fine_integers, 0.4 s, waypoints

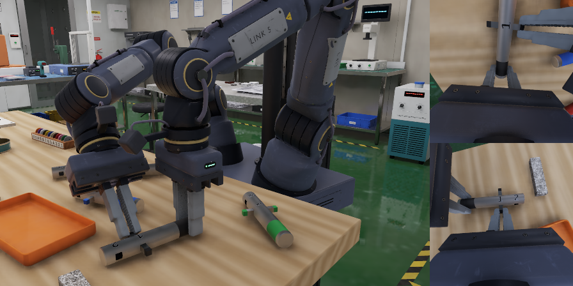R 545 291 871, -1 64 -77, 100 2 0, 7. L 462 323 867, 0 0 -100, 2 -100 0, 25. Camera 722 748 1132, -57 -78 -27, -81 59 -1
54514,29086,87126,-17989,-18331,-6525,688,46152,32314,86749,-31393,-296,4,2472

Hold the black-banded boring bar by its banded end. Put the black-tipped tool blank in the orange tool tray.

54484,27849,87121,-17970,-18333,-6536,0,46175,32283,86736,-31393,-277,-20,0
